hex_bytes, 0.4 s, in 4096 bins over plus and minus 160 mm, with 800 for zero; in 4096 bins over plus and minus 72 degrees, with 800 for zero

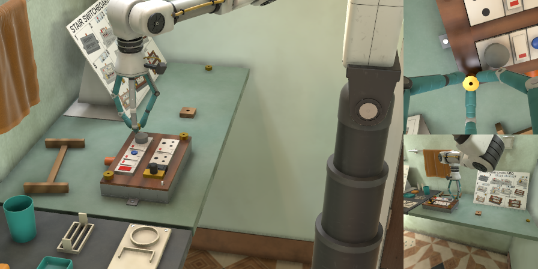R -169 713 1311, 0 100 0, -84 0 -54, 17, tips 0 -15 199, 13 7 199, -13 8 199. Base. Camera 779, 0 49 87, 100 1 0

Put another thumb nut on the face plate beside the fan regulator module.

8077F985B800800800FBD800800800800800800800800800800800800
